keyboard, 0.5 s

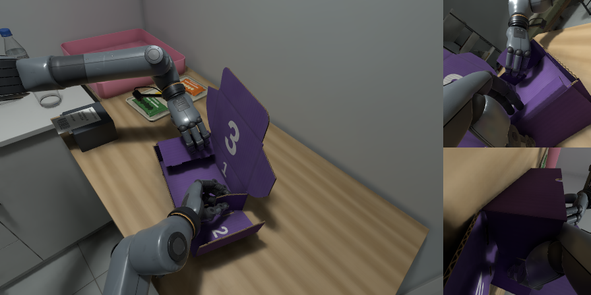R 38 510 325, 80 49 35, -40 0 92, 0, tips 17 39 124, 24 55 125, 6 53 124, -13 51 120. L -47 486 497, 30 95 -12, -45 24 86, 43, tips 17 -11 124, 26 -70 124, 6 -73 124, -14 -68 121. Base. Camera 551, 5 70 71, 100 -8 0

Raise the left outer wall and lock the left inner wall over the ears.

L> f11 w5 i6 j3 x28 thumb 0 -10 -1 index -2 10 -1 middle 0 8 -1 ring 0 5 0
